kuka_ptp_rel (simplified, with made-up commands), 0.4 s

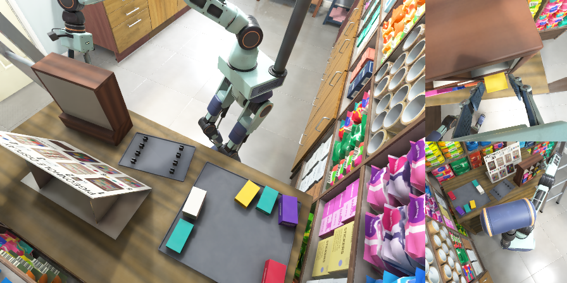R joints 24 54 -2 53 23 64 -70, 710 -205 1029, 30 23 -93, 61 -79 0, 67. Torso joints 397. Base. Camera 669 684 1656, -35 -46 -82, -85 52 7

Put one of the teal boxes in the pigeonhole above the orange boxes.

PTP_REL {A1 0.42, A2 -1.33, A3 0.02, A4 0.55, A5 -0.10, A6 0.84, A7 -0.10}
